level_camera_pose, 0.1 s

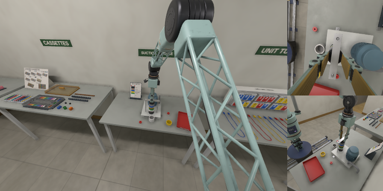R 88 601 788, 0 100 0, 16 0 99, 45. Camera 834, 0 58 81, 100 0 0
R522650447500600500516500599045

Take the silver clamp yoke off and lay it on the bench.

R522650447500600500516500599017
